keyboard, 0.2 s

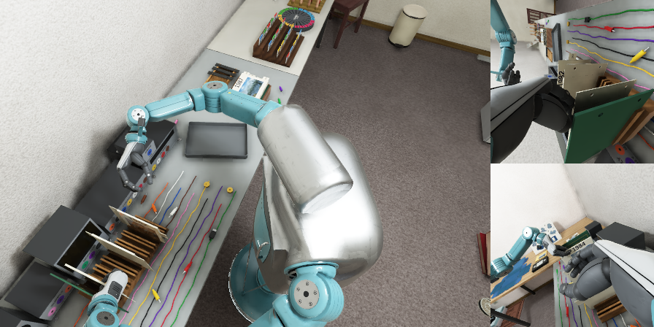R -272 790 439, 62 37 -69, -78 18 -60, 22, tips 15 28 125, 24 66 125, 7 65 125. L -360 913 171, -64 74 19, -39 -10 -92, 1, tips 16 -39 124, 23 -55 125, 7 -54 125. Base. Camera 1110, 4 83 55, 100 -5 0

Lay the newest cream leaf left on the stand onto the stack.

R> x1 L> r22 x1
